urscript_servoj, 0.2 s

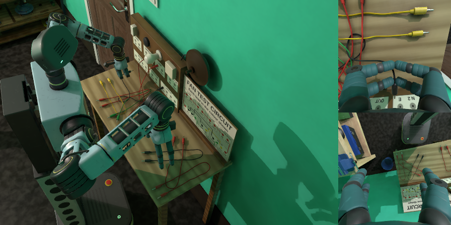R joints 23 126 4 117 -46 98 114, 315 -354 436, 0 0 -100, 0 100 0, 112, tips 19 -66 131, 19 66 131, -19 66 131, -19 -66 131. L joints 41 87 -66 113 78 -67 -60, 370 402 69, 1 -1 -100, -4 100 -1, 0, tips 19 6 109, 19 -6 109, -19 -9 109, -19 9 109. Torso joints 743. Base. Camera 103 -936 1382, 24 59 -77, 93 -37 2
servoj([0.3960, 2.2035, 0.0694, 2.0356, -0.8066, 1.7166, 1.9854]) # right
rq_move(0) # right
set_thumb([0.019, -0.066, 0.131]) # right
set_index([0.019, 0.066, 0.131]) # right
set_middle([-0.019, 0.066, 0.131]) # right
set_ring([-0.019, -0.066, 0.131]) # right
servoj([0.7095, 1.5184, -1.1451, 1.9670, 1.3547, -1.1739, -1.0484]) # left
rq_move(255) # left
set_thumb([0.019, 0.006, 0.109]) # left
set_index([0.019, -0.006, 0.109]) # left
set_middle([-0.019, -0.009, 0.109]) # left
set_ring([-0.019, 0.009, 0.109]) # left
set_torso([0.743])
set_base([0.000, 0.000, 0.0000])

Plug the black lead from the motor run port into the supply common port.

servoj([0.3979, 2.2032, 0.0683, 2.0367, -0.8069, 1.7175, 1.9855]) # right
servoj([0.7146, 1.4208, -1.1340, 1.7351, 1.3633, -1.1602, -1.0771]) # left
set_thumb([0.019, 0.004, 0.107]) # left
set_index([0.019, -0.004, 0.107]) # left
set_middle([-0.019, -0.005, 0.106]) # left
set_ring([-0.019, 0.005, 0.106]) # left
